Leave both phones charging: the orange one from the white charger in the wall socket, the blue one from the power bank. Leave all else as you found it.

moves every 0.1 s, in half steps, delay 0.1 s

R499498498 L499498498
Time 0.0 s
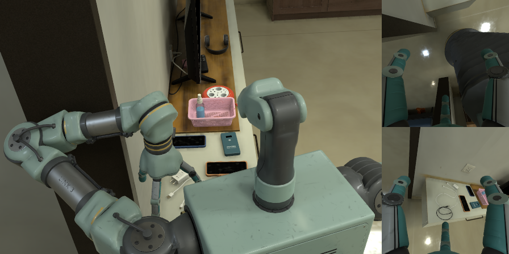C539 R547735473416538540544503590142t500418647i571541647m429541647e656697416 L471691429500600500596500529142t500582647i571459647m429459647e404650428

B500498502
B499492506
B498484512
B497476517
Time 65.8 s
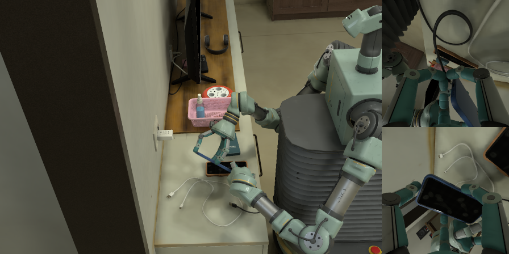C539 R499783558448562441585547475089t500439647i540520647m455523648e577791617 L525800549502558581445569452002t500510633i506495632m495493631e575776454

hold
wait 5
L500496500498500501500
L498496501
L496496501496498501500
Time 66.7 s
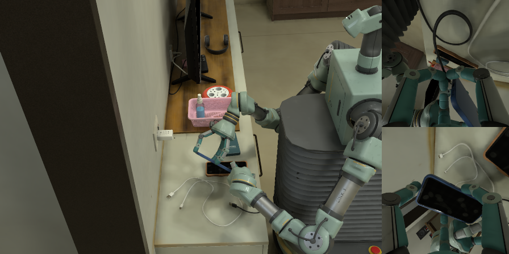C539 R499783558448562441585547475089t500439647i540520647m455523648e577791617 L525800549502558581445568452002t500510633i506495632m495493631e574776454

L496496501496498501500
L499496502496498501500
L499496502496500501500
hold
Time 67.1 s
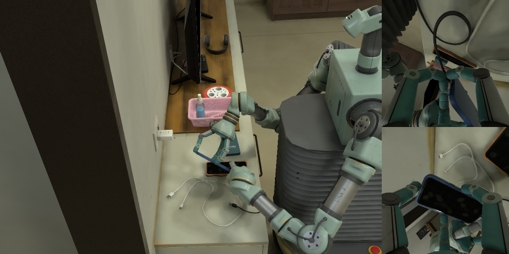C539 R499783558448562441585547475089t500439647i540520647m455523648e577791617 L524800549501560580445567450002t500510633i506495632m495493631e574775454

hold
hold
hold
hold
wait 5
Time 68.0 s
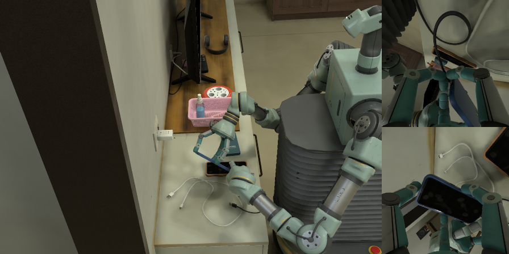C539 R499783558448562441585547475089t500439647i540520647m455523648e577791617 L524800549501561579445566450002t500510633i506495632m495493631e573775454

hold
hold
hold
Lt500488492i487509489m510510490
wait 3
Lt500489493i488508490m509509492
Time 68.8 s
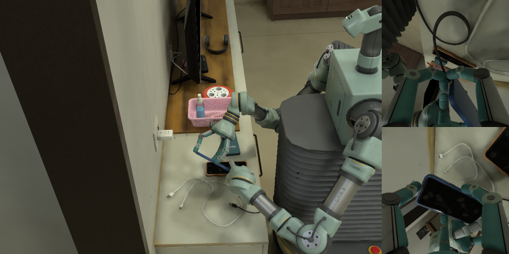C539 R499783558448562441585547475089t500439647i540520647m455523648e577791617 L524800549501561579445566450002t500510633i506495632m495493631e573775454

hold
hold
hold
hold
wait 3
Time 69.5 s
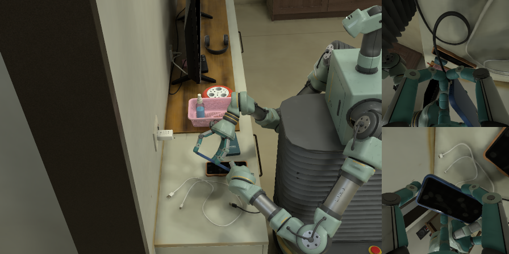C539 R499783558448562441585547475089t500439647i540520647m455523648e577791617 L524800549501561579445566450002t500510633i506495633m495493632e573775454

hold
Lm509509490
Lt500489492i488509489
Lm510509490
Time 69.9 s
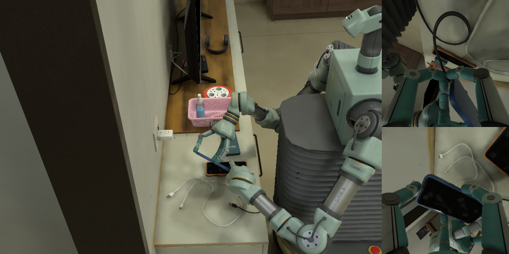C539 R499783558448562441585547475089t500439647i540520647m455523648e577791617 L524800549501561579445567450002t500510633i506495633m495493632e573775454

Lt500488492
hold
hold
hold
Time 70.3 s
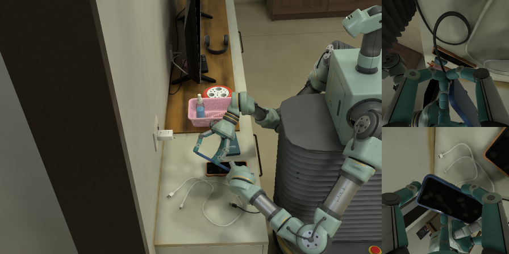C539 R499783558448562441585547475089t500439647i540520647m455523648e577791617 L524800549501561579445566450002t500510633i506495633m495493632e573775454

hold
hold
hold
hold
